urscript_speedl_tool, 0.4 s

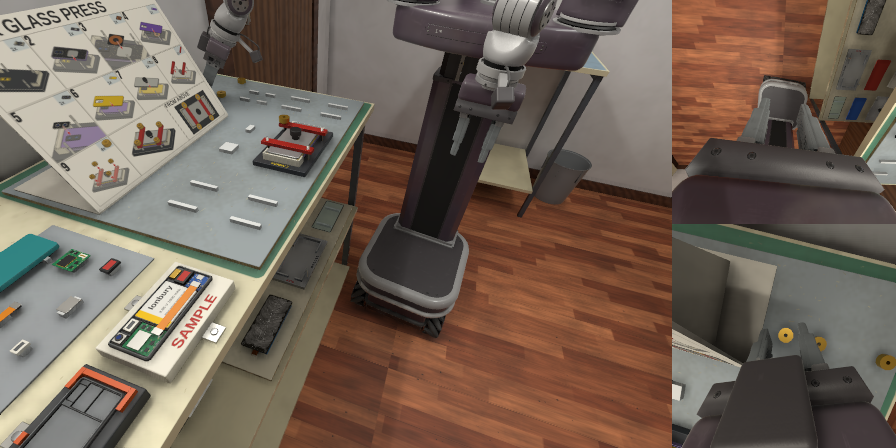R -324 346 902, -47 88 -5, -12 0 99, 39. L 265 304 546, 0 100 1, -90 -1 43, 40. Base. Camera 1253, 4 68 73, 100 -6 0

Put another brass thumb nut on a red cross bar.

speedl(in_tool([-0.008, -0.001, 0.009, 0.01, 0.00, -0.01]), a=5) # right
rq_move(149) # right
speedl(in_tool([0.000, 0.000, 0.000, 0.00, 0.00, 0.00]), a=5) # left
rq_move(147) # left
set_base([0.000, 0.000, 0.000])
